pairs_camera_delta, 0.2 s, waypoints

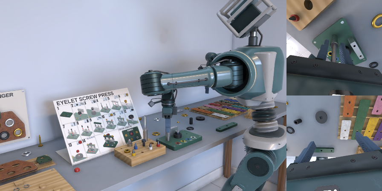R 436 -37 1677, 4 97 22, 59 -20 78, 110. L 125 167 1309, 3 98 21, 18 -21 96, 30. Base. Camera 540, -3 -97 -22

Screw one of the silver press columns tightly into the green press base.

R: position x=+1 y=+0 z=+0 rotation rx=-0.2 ry=-0.1 rz=+0.8 | L: position x=+1 y=+0 z=+1 rotation rx=-0.8 ry=-26.7 rz=-5.5 | base forward=+0 left=+0 turn_left=+0.0
